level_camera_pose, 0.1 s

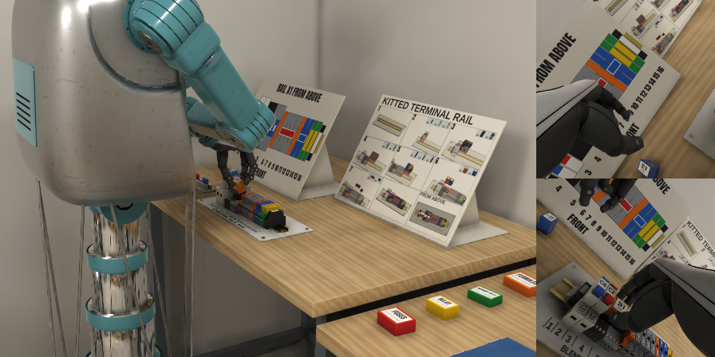R -75 505 1767, 13 99 6, 86 -14 50, 19, tips 15 26 125, 21 60 126, 4 61 126. L -61 455 1950, -1 100 0, -98 -1 -21, 22, tips 15 -21 125, 16 -72 125, 6 -44 74. Base. Camera 1402, 0 27 96, 100 0 0
R481626692513599506586486550019t500500500i500500500m500500500 L485614737499600500402499479022t500500500i500500500m500500500 B500500500

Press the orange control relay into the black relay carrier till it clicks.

R481626692513599505586486550002t502518495i499491496m500496498 Lt500501500
